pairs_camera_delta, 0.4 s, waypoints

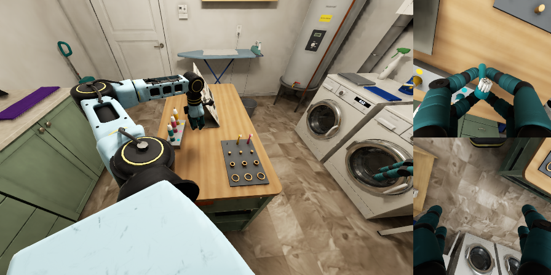R 476 129 305, 0 70 71, -52 -61 60, 112, tips 19 -66 131, 19 66 131, -19 66 131, -19 -66 131. L -50 -56 683, 1 70 72, 41 65 -64, 6, tips 19 11 131, 19 -11 131, -19 -6 129, -19 6 129. Base. Head 59 45. Camera 595, 0 -70 -71

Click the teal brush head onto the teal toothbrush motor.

R: position x=+0 y=+0 z=+1 rotation rx=+0.1 ry=+0.1 rz=-0.1 | L: position x=-107 y=-30 z=-24 rotation rx=-0.2 ry=+0.0 rz=+0.7 grip=-6 thumb thumb_x=+0 thumb_y=-7 thumb_z=-3 index index_x=+0 index_y=+11 index_z=-4 middle middle_x=+0 middle_y=+5 middle_z=-2 ring ring_x=+0 ring_y=-5 ring_z=-2 | base forward=+0 left=+0 turn_left=+0.0
